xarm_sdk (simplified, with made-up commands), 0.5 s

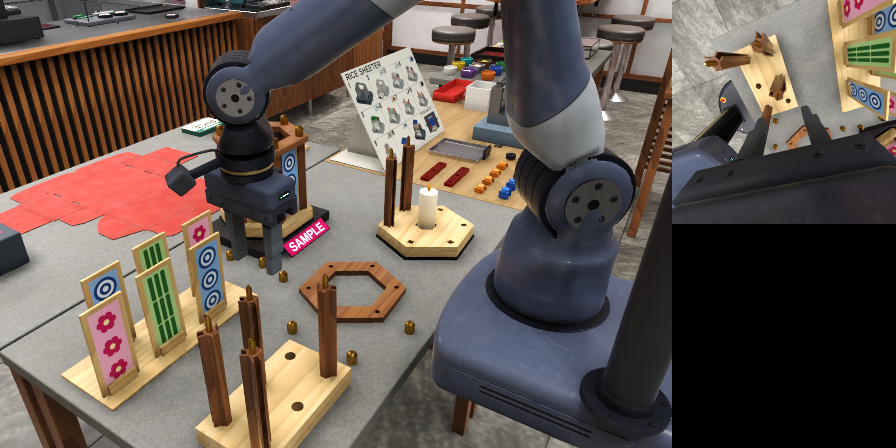R 387 229 246, 0 -1 -100, 100 -5 1, 50. Base. Camera -20 666 628, 47 -73 -49, -84 -54 -1
arm.set_servo_cartesian([387.2, 228.8, 246.4, 179.7, 0.8, 87.1])
arm.set_gripper_position(385)
base.move(0.0, 0.0, 0.0)

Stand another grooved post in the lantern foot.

arm.set_servo_cartesian([385.4, 252.9, 233.5, 179.9, 0.6, 89.4])
